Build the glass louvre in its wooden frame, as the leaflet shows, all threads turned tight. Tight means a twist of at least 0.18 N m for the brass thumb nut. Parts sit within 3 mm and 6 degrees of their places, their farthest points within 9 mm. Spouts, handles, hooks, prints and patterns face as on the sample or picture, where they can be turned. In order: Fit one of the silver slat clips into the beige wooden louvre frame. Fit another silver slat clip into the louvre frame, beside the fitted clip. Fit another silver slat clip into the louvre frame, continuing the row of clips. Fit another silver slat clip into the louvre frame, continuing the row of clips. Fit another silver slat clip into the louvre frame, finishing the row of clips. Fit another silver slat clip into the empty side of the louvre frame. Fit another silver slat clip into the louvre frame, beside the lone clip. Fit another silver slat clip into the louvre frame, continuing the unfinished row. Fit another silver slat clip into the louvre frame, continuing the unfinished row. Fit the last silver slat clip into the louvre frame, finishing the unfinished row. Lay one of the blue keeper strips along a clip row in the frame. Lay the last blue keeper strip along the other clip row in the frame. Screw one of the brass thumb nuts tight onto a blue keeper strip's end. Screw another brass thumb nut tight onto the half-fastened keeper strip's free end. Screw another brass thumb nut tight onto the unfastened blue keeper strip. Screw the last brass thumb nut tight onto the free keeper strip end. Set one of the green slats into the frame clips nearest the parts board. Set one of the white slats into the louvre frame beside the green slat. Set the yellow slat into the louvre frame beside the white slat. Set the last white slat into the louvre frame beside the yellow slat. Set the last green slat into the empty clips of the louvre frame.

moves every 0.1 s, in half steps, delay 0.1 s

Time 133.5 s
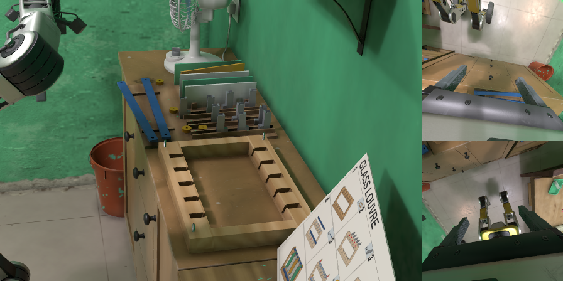C530 R421656569500600500519500402110e436611499 L407677645500600500481500598110e348621686

hold
B504500495
B515500483
B530499468
L507502500 B544498453
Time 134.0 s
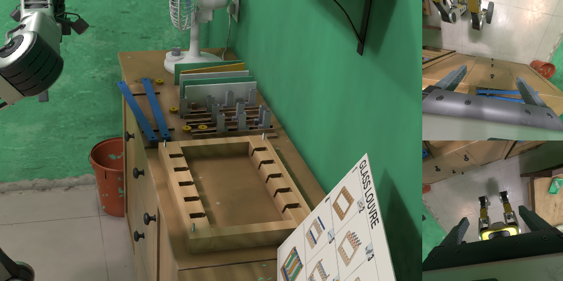C530 R424655567501600500516500401110e437611497 L413677644501600500484500599110e352621686

R506502498 B553497442
L503500498 B559497435
B560497434
B557497437
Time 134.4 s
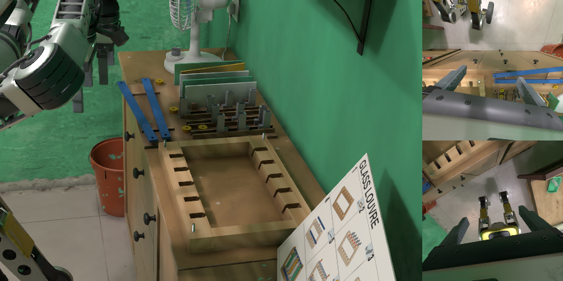C530 R448656557500600500499500400110e447611487 L450677634500600500501500600110e393621687

B549497445
B538498457
B525499472
B511499488
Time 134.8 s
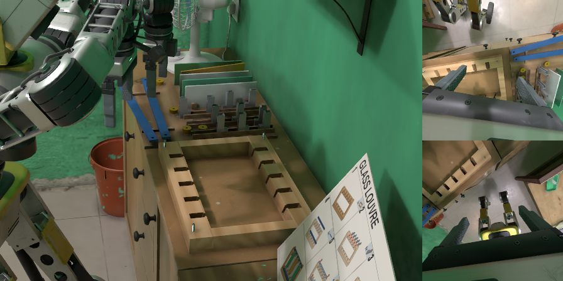C530 R466656544500600500484500401110e455611475 L480677621500600500516500599110e435621681

L495500503
hold
hold
hold
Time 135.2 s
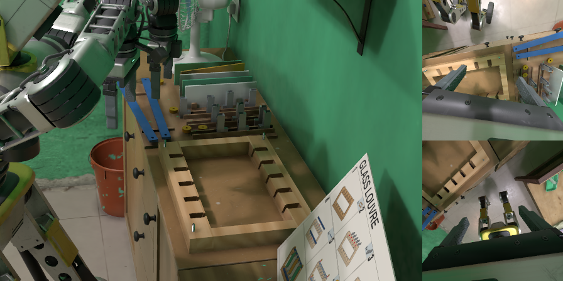C530 R466656543500600500483500402110e455611473 L481677620500600500517500599110e440621679

hold
R498500501
hold
hold
